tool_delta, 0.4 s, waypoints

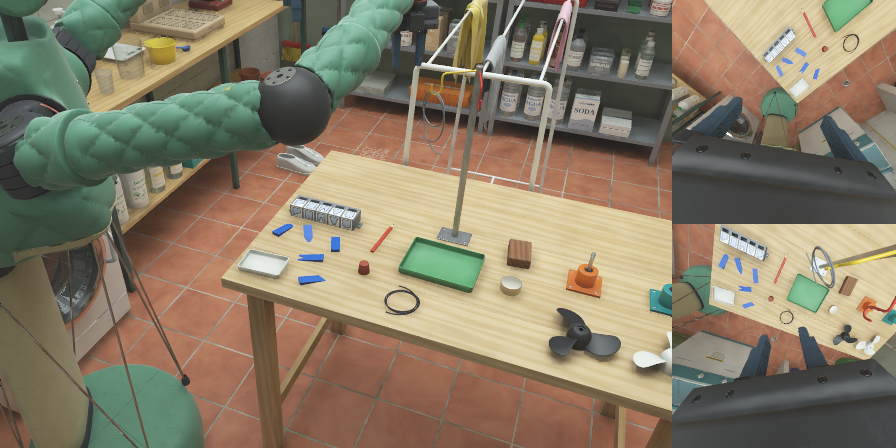R 158 486 1285, 0 100 0, 98 0 21, 40. L -99 412 1415, 0 100 0, 23 0 -97, 110. Camera 1850, 0 59 81, 100 -1 0

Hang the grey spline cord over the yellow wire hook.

done
